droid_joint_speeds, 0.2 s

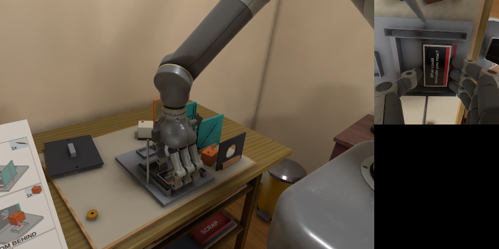R joints 33 56 42 113 -75 46 -145, 538 8 47, -2 -1 -100, -100 -6 2, 61, tips 0 -44 175, 30 41 178, 0 41 178, -30 41 178. Torso joints 885. Base. Camera 59 363 504, 69 -57 -45, -61 -79 7

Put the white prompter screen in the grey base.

[0.00, 0.00, 0.00, 0.00, 0.00, 0.00, 0.00, 0.56, 0.000, -0.009, 0.005, 0.000, 0.000, 0.000, 0.000, 0.000, 0.000, 0.000, 0.000, 0.000, 0.000, 0.000, 0.000, 0.00]
